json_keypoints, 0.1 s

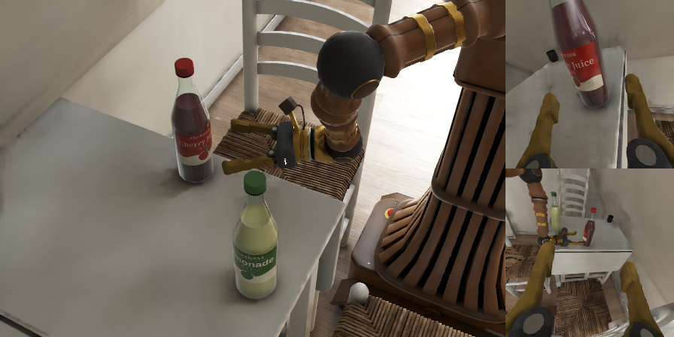R 417 29 1144, 22 92 -33, 96 -26 -7, 100. L 463 444 856, 93 35 -14, 35 -94 -1, 100. Camera 49 1150 1684, 32 -60 -74, -89 -46 -1
{"right": {"points": [390.7, -81.0, 1183.7, 359.3, 44.4, 1148.0, 475.0, 13.6, 1139.7]}, "left": {"points": [352.1, 402.2, 873.3, 484.3, 387.5, 855.9, 442.4, 500.0, 856.5]}}

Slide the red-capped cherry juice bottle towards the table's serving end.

{"right": {"points": [391.3, -81.0, 1183.6, 360.0, 44.5, 1148.0, 475.7, 13.6, 1139.6]}, "left": {"points": [399.6, 420.7, 865.7, 531.8, 407.2, 847.6, 488.8, 519.2, 847.6]}}
